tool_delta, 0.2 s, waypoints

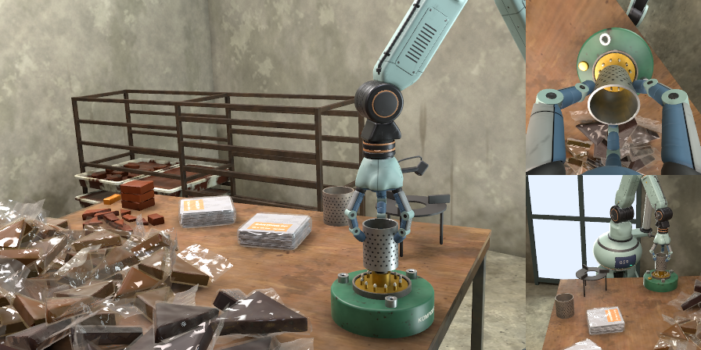R 206 400 1136, 1 100 1, -24 1 -97, 61, tips 0 -38 146, 34 20 146, -33 19 146. Base. Camera 575, -1 24 97, 100 5 0

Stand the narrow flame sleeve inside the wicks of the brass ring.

R500502512500501499486t500521493i473484490m526485490 B501500500
